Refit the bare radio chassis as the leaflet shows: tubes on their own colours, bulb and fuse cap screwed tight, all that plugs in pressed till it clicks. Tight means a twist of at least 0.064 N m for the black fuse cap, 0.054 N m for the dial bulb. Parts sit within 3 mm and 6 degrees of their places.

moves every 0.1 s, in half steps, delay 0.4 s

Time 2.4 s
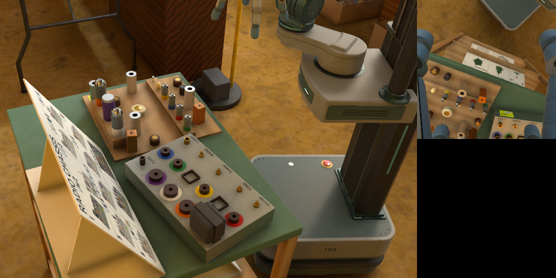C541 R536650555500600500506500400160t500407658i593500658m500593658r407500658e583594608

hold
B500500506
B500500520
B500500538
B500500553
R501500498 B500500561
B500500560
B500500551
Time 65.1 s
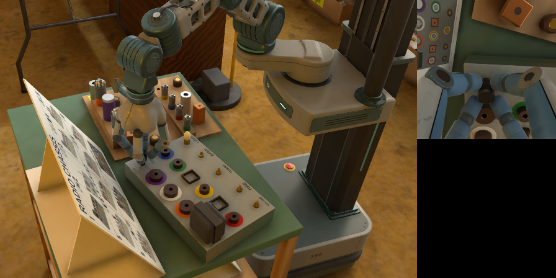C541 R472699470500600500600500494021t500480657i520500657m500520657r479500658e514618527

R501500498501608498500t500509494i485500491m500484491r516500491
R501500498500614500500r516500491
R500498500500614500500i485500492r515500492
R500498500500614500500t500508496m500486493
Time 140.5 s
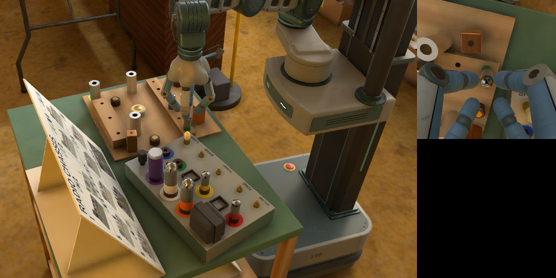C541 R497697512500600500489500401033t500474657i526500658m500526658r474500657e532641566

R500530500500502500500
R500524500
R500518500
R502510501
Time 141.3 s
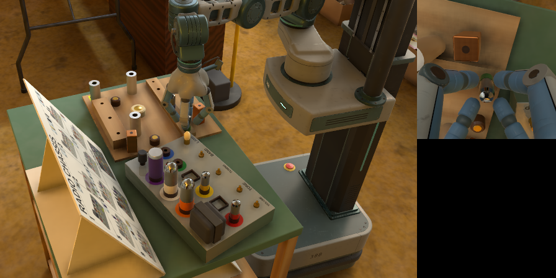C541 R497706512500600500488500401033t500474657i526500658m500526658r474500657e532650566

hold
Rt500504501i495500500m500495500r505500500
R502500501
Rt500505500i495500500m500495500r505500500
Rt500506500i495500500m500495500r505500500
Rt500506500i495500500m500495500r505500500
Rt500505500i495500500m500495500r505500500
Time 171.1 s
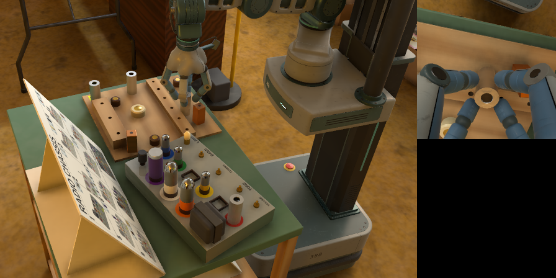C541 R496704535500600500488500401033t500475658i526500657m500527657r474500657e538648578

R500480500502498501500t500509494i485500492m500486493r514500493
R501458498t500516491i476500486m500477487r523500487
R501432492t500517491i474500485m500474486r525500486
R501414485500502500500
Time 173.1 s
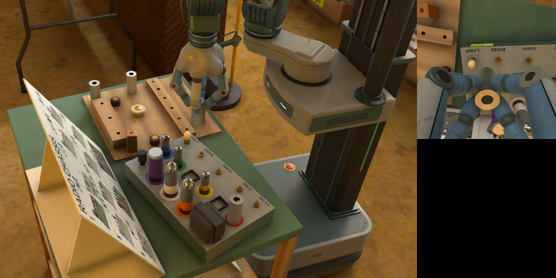C541 R504671481500600501485501401022t500481656i520500657m500522656r479500656e527615546

R510524434
R505528460497502501500
R499520483
hold
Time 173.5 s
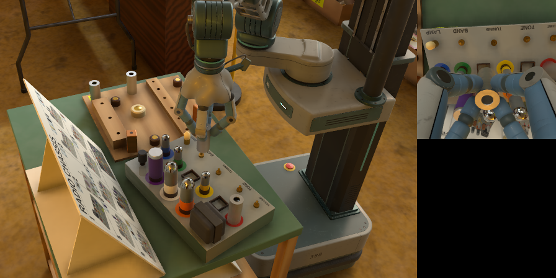C541 R508672459500600501484501401022t500481656i520500657m500522656r479500656e526616526

hold
R500500500
hold
R502502501
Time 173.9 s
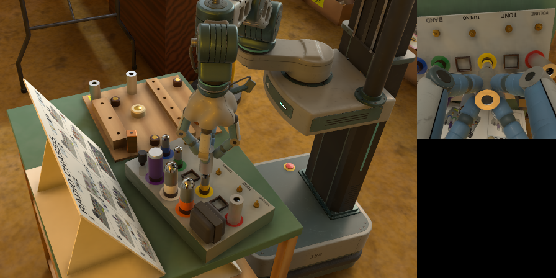C541 R509677449500600500483500401022t500481656i520500657m500522656r479500656e526621517

R502504501
R502508501
R500514500
R500524500
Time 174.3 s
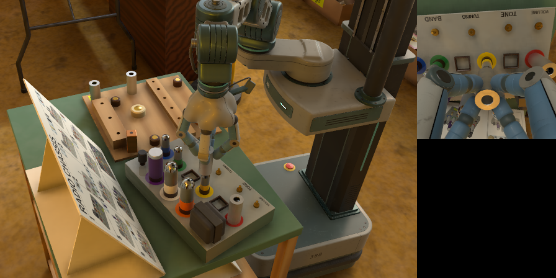C541 R509678449500600500483500401022t500481656i520500657m500522656r479500656e526622517

R500532500
R500536500
R499536502
R499532502
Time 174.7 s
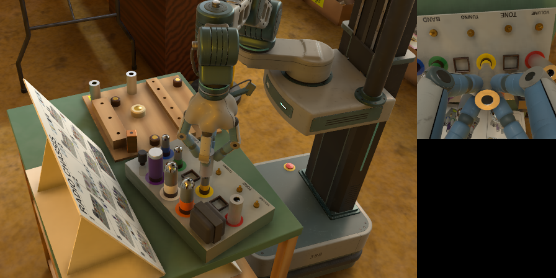C541 R509679449499600500483500401022t500481656i520500657m500522656r479500656e526624518

R500526500
R500520500
R500518500
R500518500
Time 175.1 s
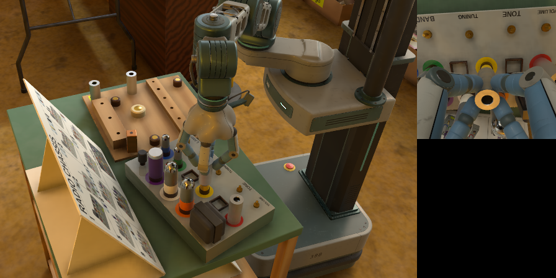C541 R509686449499600500483500401022t500481656i520500657m500522656r479500656e525631518

R500514500
R500512500
R500508500t500515493m500475486
R500510500
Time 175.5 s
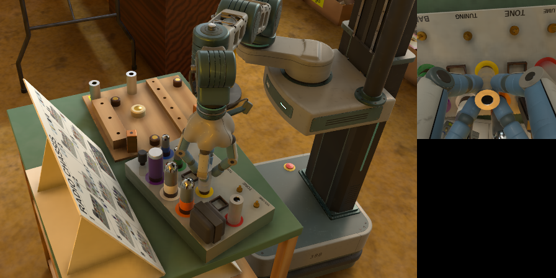C541 R509691449500600500483500401022t500481656i520500657m500522656r479500656e525636518

R500516500
R500520500
R500522500
R499524497501500498500t500517491m500476487
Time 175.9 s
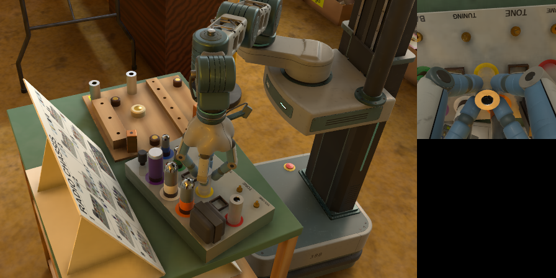C541 R509694449499600500483500401022t500481657i520500657m500522656r479500656e525638518

R499526497
hold
R499524497
R499516497
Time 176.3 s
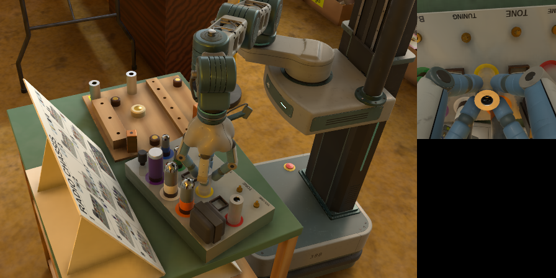C541 R509694449499600499483499401022t500481657i520500657m500522656r479500656e525640518

R499508497
R499500497
R499494497
R499494497
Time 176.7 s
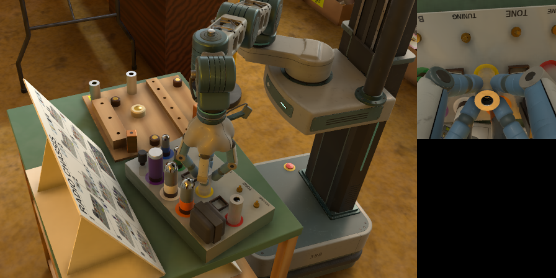C541 R509694449500600499483499401022t500481656i520500657m500522656r479500656e524639518

hold
hold
Rt500509496i487500494m500487494r513500494
Rt500501500i501500500m500501500r501500500
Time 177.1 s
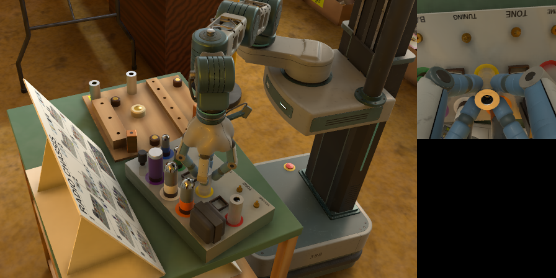C541 R509694449500600500483500401022t500481657i520500657m500522656r479500656e525638518

Rt500498500i502500500m500502500r498500500
R501492498t500496500i504500500m500504500r496500500
R500476500t500492499i507500499m500507500r493500499
R499458504t500491500i507500500r492500500
R490440516t500494500m500503500r495500500
R482432534502502501500t500498501m500501501r498500501
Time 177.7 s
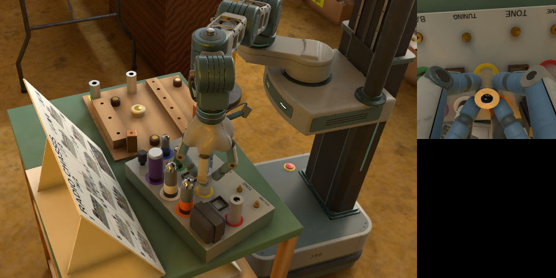C541 R509694449500600500483500401027t500478657i523500657m500524656r477500657e524637518

R469440561502504501500
R460458581500504500500
R453478594
R452490598501504498500
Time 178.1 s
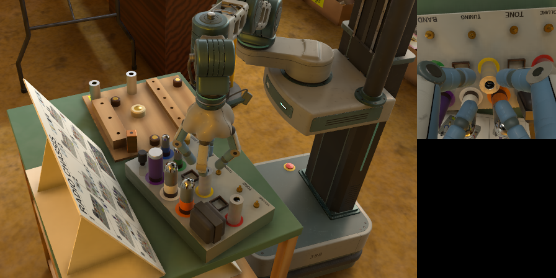C541 R508684451500600500483500401042t500469657i530500657m500530657r470500657e525629519

R453498596
R453500596501504498500
R450500597500504500500
R450500597502504501500
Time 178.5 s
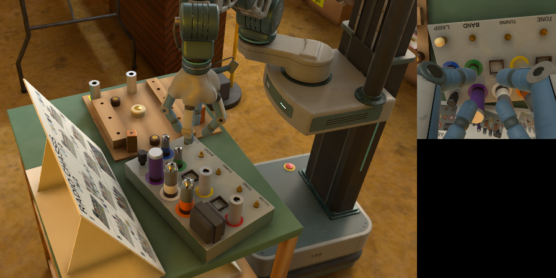C541 R499676468499600499481499402042t500469658i530500657m500530658r469500657e523621532

R452500598503504499500
R453502596501504498500
R450500597500504500500
R450500597502504501500
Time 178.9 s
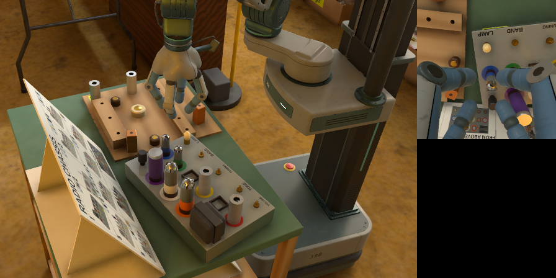C541 R489676489499600499478499403042t500469658i530500657m500530658r469500657e521620549

R451500595503504499500
R451502595501504498500
R452500598500506500500
R452500598
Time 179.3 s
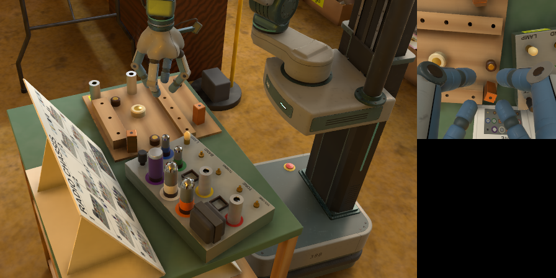C541 R479676509499600499475499403042t500469658i530500657m500530658r469500657e520620562

R453504596500504500500
R451514593
R455530590500504500500
R458546581
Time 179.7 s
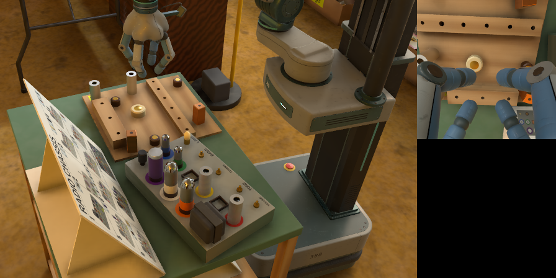C541 R468676530500600500472500404042t500469658i530500657m500530658r469500657e518620574

R469564561502502501500
R480572542502502501500
R491566520
R495550509
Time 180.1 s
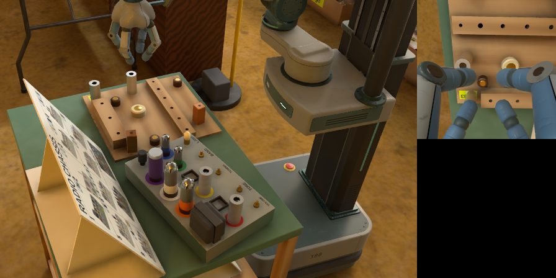C541 R459680549500600499470499405042t500469658i530500657m500530658r469500657e515622584

R497526501
R500508500
hold
hold
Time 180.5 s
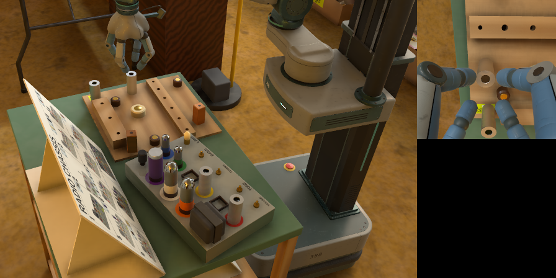C541 R455694557500600500469500405042t500469658i530500657m500530658r469500657e511636589

R500514500
R502528501500502500500
R504534501
R502528501
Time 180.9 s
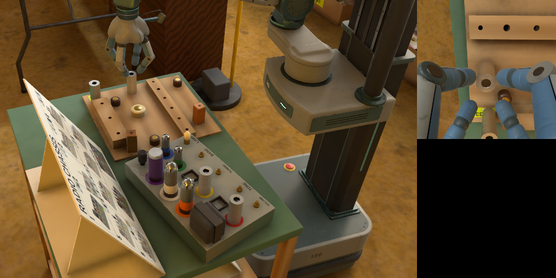C541 R455696557500600500469500405042t500469658i530500657m500530658r469500657e511640590

R502522501
R499516502
R500510500
hold
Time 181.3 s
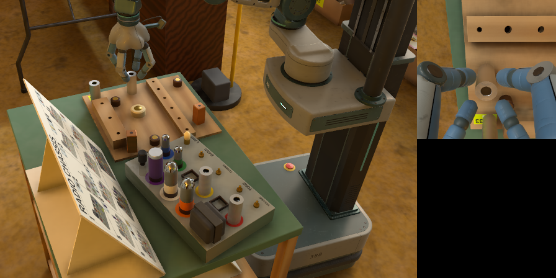C541 R455701557500600500468500405042t500469658i530500657m500530658r469500657e511644590

hold
hold
R499500502t500506500i496500500m500495500r505500500
R499500502500502500500
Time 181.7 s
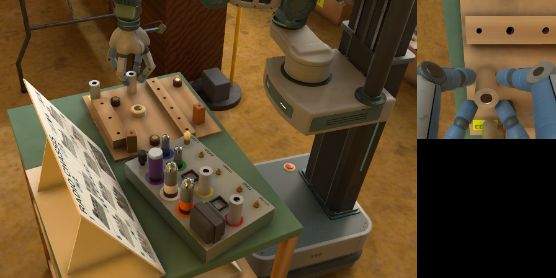C541 R455704557500600500468500405042t500469658i530500657m500530658r469500657e511648590

Rt500506500i496500500m500495500r505500500
R500500500500500500500t500506500i496500500m500495500r505500500
Rt500506500i496500500m500495500r505500500
Rt500506499i496500500m500495500r505500500
Rt500500499i495500500m500500499r505500500
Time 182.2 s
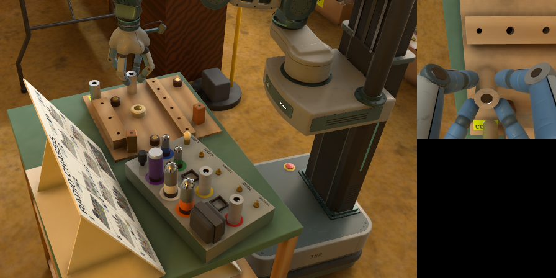C541 R455704558500600500467500406033t500474658i527500657m500526658r473500657e511648590

R500496500t500505498i495500498m500493497r506500498
R501478498t500512494i486500493m500482491r515500492
R501456496498498499500t500519491i476500487m500473486r524500486
R506430487t500519490i474500485m500471484r526500484
R510414476500498500500r525500485
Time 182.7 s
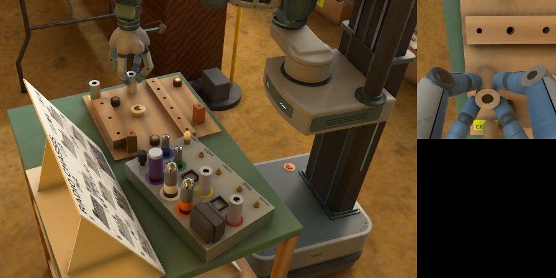C541 R455704558500600500468500405027t500478658i523500658m500524659r478500658e511648590

R519408456500496500500
R527416438500494500500r524500486
R535430423500494500500
R538444412500494500500
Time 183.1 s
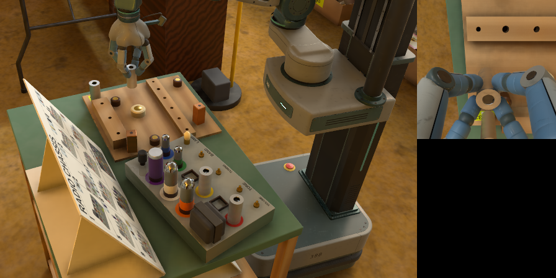C541 R456696556500600499468499405023t500481657i522500657m500523658r480500657e512639590

R541460404501494498500
R543472398501494498500
R544482396500492500500
R544488396500492500500
